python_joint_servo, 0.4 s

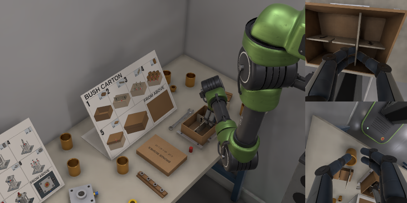R joints -13 -38 134 -37 -80 -113, 262 -246 112, 0 0 -100, -61 80 0, 20, tips 0 -19 145, 12 18 147, -12 18 147. L joints -39 -3 99 25 -76 128, 363 -49 48, 0 13 -99, 1 -99 -13, 0, tips 0 8 144, 12 -7 146, -12 -7 146. Torso joints 752. Base. Camera -241 997 1249, 50 -54 -68, -73 -69 2
right.servo_j([-0.232, -0.666, 2.343, -0.644, -1.391, -1.967])
right.gripper.move(0.020)
right.move_thumb(0.000, -0.019, 0.145)
right.move_index(0.012, 0.018, 0.147)
right.move_middle(-0.012, 0.018, 0.147)
left.servo_j([-0.678, -0.052, 1.734, 0.445, -1.321, 2.231])
left.gripper.move(0.000)
left.move_thumb(0.000, 0.008, 0.144)
left.move_index(0.012, -0.007, 0.146)
left.move_middle(-0.012, -0.007, 0.146)
torso.move(0.752)
base.move(0.000, 0.000, 0.000)

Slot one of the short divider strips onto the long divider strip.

right.servo_j([-0.294, -0.640, 2.316, -0.659, -1.348, -1.990])
right.move_index(0.012, 0.018, 0.146)
left.servo_j([-0.678, -0.049, 1.727, 0.446, -1.317, 2.229])
left.move_thumb(0.000, 0.009, 0.144)
left.move_index(0.012, -0.006, 0.146)
left.move_middle(-0.012, -0.006, 0.146)
